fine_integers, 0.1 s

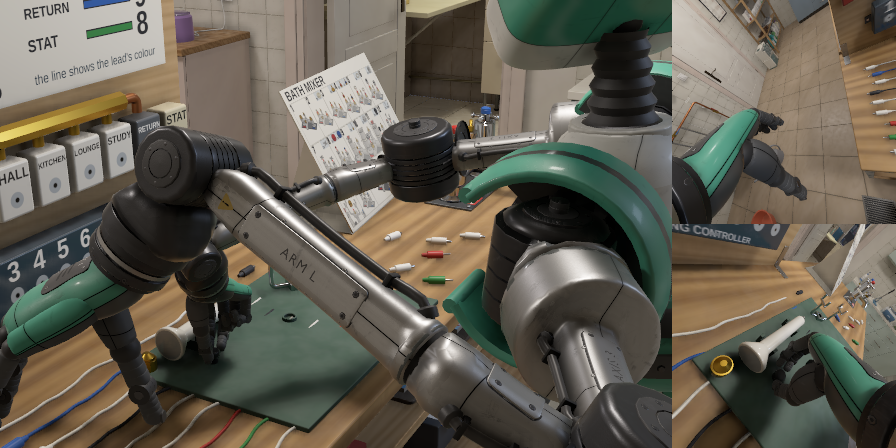R 551 20 30, 0 0 -100, 36 -93 0, 21, tips 15 29 124, 23 66 125, 6 65 125, -10 40 65, -21 39 59. L 312 494 273, 1 0 -100, -88 -47 -1, 96, tips 15 12 123, 21 -106 124, 4 -106 125, -13 -107 122, -28 -104 102. Base. Camera -144 905 648, 46 -81 -36, -87 -49 0
55077,2043,3018,30879,5666,10,2128,1515,2935,12384,2343,6578,12505,636,6548,12487,-998,4026,6511,-2137,3949,5897,31190,49375,27336,-26938,16076,-126,9600,1503,1198,12309,2111,-10567,12423,399,-10621,12529,-1255,-10690,12154,-2814,-10438,10221,0,0,0

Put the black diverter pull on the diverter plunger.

55074,2044,3013,30879,5667,9,1516,1515,3106,12429,2342,6178,12505,636,6148,12487,-999,4026,6611,-2056,3949,5948,31184,49350,27348,-26939,16076,-126,9600,1503,1197,12309,2111,-10564,12424,399,-10617,12531,-1255,-10692,12153,-2813,-10436,10223,-1,-2,1
